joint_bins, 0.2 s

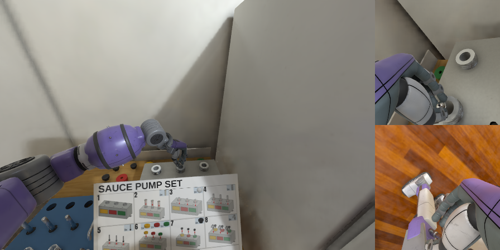R joints -11 29 -45 52 7 21 -152, -28 -214 491, 75 43 -51, -60 12 -79, 30, tips 15 25 124, 21 69 125, 4 69 126, -12 70 122. L joints 92 45 -69 97 61 -62 22, 586 136 952, 0 1 -100, -88 48 0, 7, tips 15 -35 124, 24 -57 125, 6 -57 125, -10 -42 56. Torso joints 439. Base. Camera 173 18 1353, 88 17 -45, 20 -98 0

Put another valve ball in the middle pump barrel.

128 128 128 128 128 128 128 79 128 128 128 128 128 128 128 128 128 128 128 128 125 127 127 126 125 131 128 0 128 128 128 128 128 128 128 128 128 128 128 128 128 128 128 128
